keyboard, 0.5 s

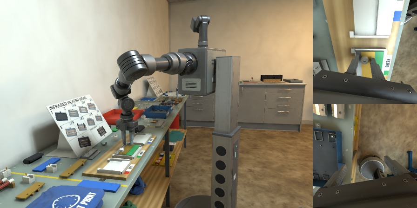R 245 313 1970, 0 100 0, 99 0 12, 110. L -160 407 1089, 0 100 0, 90 0 -44, 34. Base. Camera 461, 0 18 98, 100 2 0

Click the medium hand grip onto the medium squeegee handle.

L> d2 r44 w26 i1 q3 j1 z28
